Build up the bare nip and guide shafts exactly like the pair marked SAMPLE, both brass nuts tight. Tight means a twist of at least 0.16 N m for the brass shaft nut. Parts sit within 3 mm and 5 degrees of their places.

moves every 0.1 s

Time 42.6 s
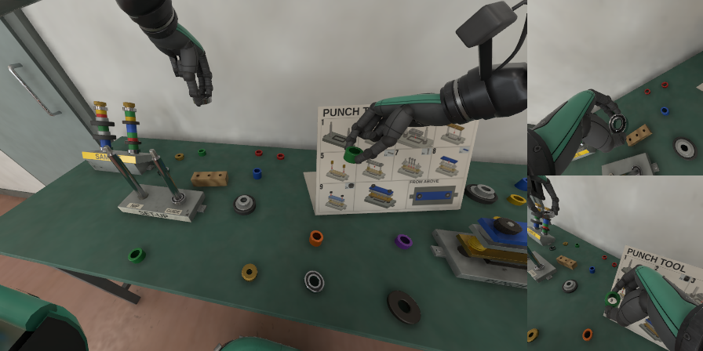C543 R543551319450587494488500599015t515525624i515566625m506545563r490542556l478542551e606570248 L464532353500600500494500400034t515479624i524430626m506430625r490457556l478458551e398509280 E513533

B488561500
B488560500
Lt501477494 B488559500
B488557501
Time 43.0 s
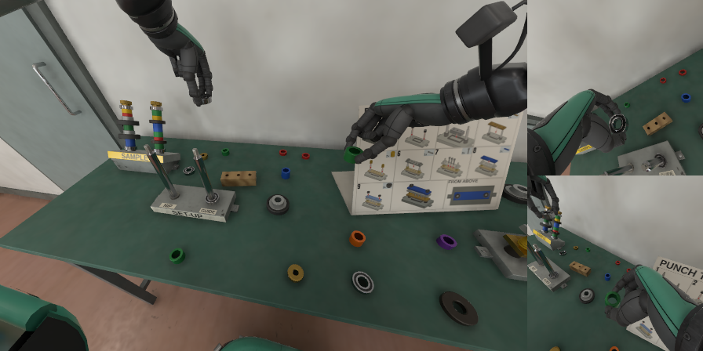C543 R543551319450587494488500599015t515525624i515566625m506545563r490542556l478542551e603570248 L464532353500600500494500400034t515479624i524430626m506430625r490457556l478458551e395509281 E513533

B489556501
B490553500
B490551500
B490547500
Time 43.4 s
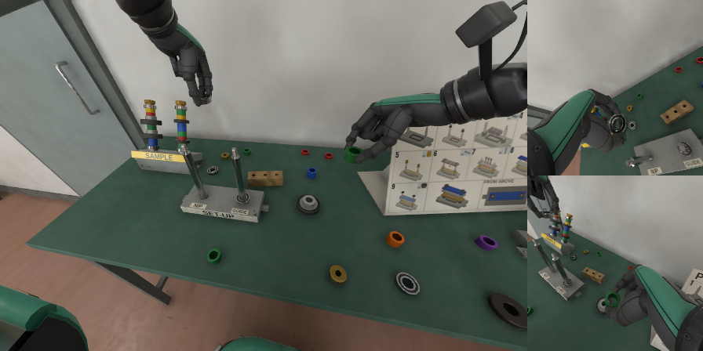C543 R543551319450587494488500599015t515525624i515566625m506545563r490542556l478542551e606570248 L464532353500600500494500400034t515479624i524431626m506430625r490457556l478458551e398509280 E513533

B491544500
B492541500
B493537500
Rt500518495i503484496r500501500 B493533500
